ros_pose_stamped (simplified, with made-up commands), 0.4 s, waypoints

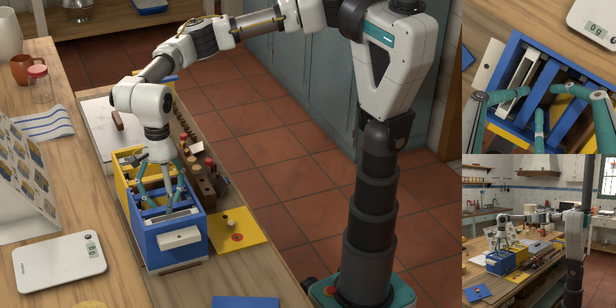R 612 -85 146, 1 9 -100, -16 -98 -9, 41, tips 0 -24 201, 25 14 199, -24 14 199. Base. Camera 1084 1137 1212, -39 -72 -57, -87 48 -2
pose: {position: {x: 0.6124, y: -0.0854, z: 0.1459}, orientation: {x: -0.996, y: 0.080, z: 0.000, w: 0.043}}
gripper: {position: 0.0405}
thumb: {thumb_x: 0.0000, thumb_y: -0.0241, thumb_z: 0.2008}
index: {index_x: 0.0247, index_y: 0.0136, index_z: 0.1993}
middle: {middle_x: -0.0238, middle_y: 0.0140, middle_z: 0.1992}
base: {forward: 0.0000, left: 0.0000, turn_left: 0.000}

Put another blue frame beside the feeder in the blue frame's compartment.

pose: {position: {x: 0.6124, y: -0.0847, z: 0.1682}, orientation: {x: -0.996, y: 0.080, z: -0.001, w: 0.044}}
gripper: {position: 0.0388}
thumb: {thumb_x: 0.0000, thumb_y: -0.0261, thumb_z: 0.1988}
index: {index_x: 0.0218, index_y: 0.0126, index_z: 0.1993}
middle: {middle_x: -0.0218, middle_y: 0.0130, middle_z: 0.1992}
base: {forward: 0.0001, left: -0.0002, turn_left: 0.000}
